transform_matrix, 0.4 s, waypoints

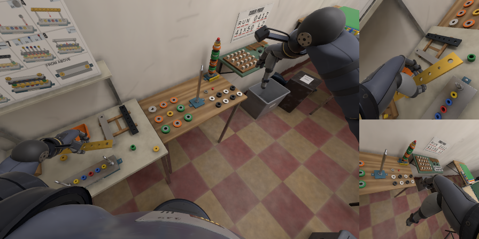R 600 -197 1188, 0 0 -100, 100 0 0, 96, tips 15 -12 123, 21 106 124, 4 106 125, -13 107 122, -28 104 102. L 305 465 947, 1 0 -100, -94 -33 -1, 30, tips 15 -25 124, 24 -69 125, 6 -70 125, -10 -43 56, -22 -42 51. Base. Camera 121 14 1521, 57 10 -82, 18 -98 0
right matrix: 0.000 1.000 -0.001 0.600 1.000 0.000 0.000 -0.197 0.000 -0.001 -1.000 1.188; gripper: 0.096; thumb: 0.015 -0.012 0.123; index: 0.021 0.106 0.124; middle: 0.004 0.106 0.125; ring: -0.013 0.107 0.122; little: -0.028 0.104 0.102
left matrix: 0.333 -0.943 0.007 0.305 -0.943 -0.333 0.002 0.465 0.001 -0.007 -1.000 0.947; gripper: 0.030; thumb: 0.015 -0.025 0.124; index: 0.024 -0.069 0.125; middle: 0.006 -0.070 0.125; ring: -0.010 -0.043 0.056; little: -0.022 -0.042 0.051
base: 0.000 0.000 0.000

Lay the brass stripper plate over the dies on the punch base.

right matrix: 0.000 1.000 0.000 0.600 1.000 0.000 0.000 -0.197 0.000 0.000 -1.000 1.188
left matrix: 0.598 -0.802 -0.003 0.243 -0.802 -0.598 0.000 0.454 -0.001 0.003 -1.000 0.944; gripper: 0.015; thumb: 0.018 -0.051 0.115; index: 0.022 -0.054 0.121; middle: 0.006 -0.056 0.121; ring: -0.010 -0.042 0.056
